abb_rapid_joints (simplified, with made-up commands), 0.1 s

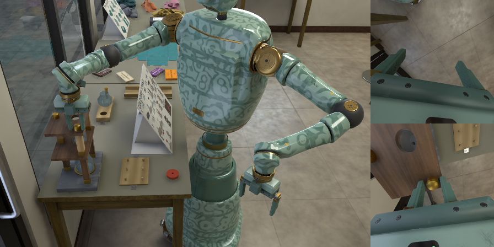R joints 77 20 -58 57 110 -130 33, 592 -208 308, 0 0 -100, -69 73 1, 34. L joints 26 80 -46 115 97 -87 58, 330 421 170, 0 0 -100, 0 100 0, 110. Torso joints 448. Base. Camera 1099 753 1051, -62 -53 -58, -67 74 3
T_ROB_R: MoveAbsJ [77.4,20.0,-57.6,56.9,109.7,-129.9,32.9], v10, fine, tool0;
T_ROB_R: g_MoveTo 34.0;
T_ROB_L: MoveAbsJ [26.2,80.4,-46.5,114.7,97.3,-87.4,58.5], v10, fine, tool0;
T_ROB_L: g_MoveTo 110.0;
Set_torso [447.7];
Set_base [0.0,0.0,0.0];

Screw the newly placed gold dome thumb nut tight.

T_ROB_R: MoveAbsJ [75.9,19.5,-54.6,57.8,108.1,-131.9,7.0], v150, fine, tool0;
